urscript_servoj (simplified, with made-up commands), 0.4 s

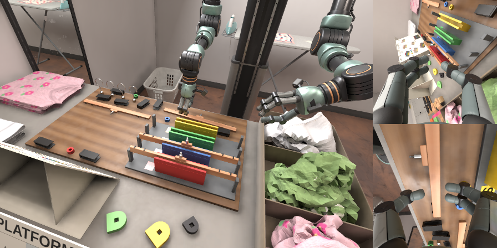R joints -7 0 91 -1 -84 4, 374 -236 869, 0 0 -100, 100 -8 0, 36, tips 0 -27 129, 12 26 130, -12 26 131. L joints 20 0 75 57 -81 -70, 571 48 1065, 20 -82 -53, -27 47 -84, 24, tips 0 21 145, 12 -20 146, -12 -20 146. Torso joints 937. Base. Camera 1077 -59 1397, -74 -18 -64, -29 95 6
right: servoj([-0.1193, -0.0078, 1.5922, -0.0122, -1.4737, 0.0765])
right: rq_move(183)
right: set_thumb([0.000, -0.027, 0.129])
right: set_index([0.012, 0.026, 0.130])
right: set_middle([-0.012, 0.026, 0.131])
left: servoj([0.3408, 0.0080, 1.3130, 0.9951, -1.4162, -1.2220])
left: rq_move(207)
left: set_thumb([0.000, 0.021, 0.145])
left: set_index([0.012, -0.020, 0.146])
left: set_middle([-0.012, -0.020, 0.146])
set_torso([0.937])
set_base([0.000, 0.000, 0.0000])

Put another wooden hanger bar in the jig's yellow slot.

right: servoj([-0.0980, -0.0027, 1.4627, 0.0033, -1.3577, 0.0753])
left: rq_move(208)
left: set_thumb([0.000, 0.020, 0.145])
set_base([0.000, 0.000, 0.0001])
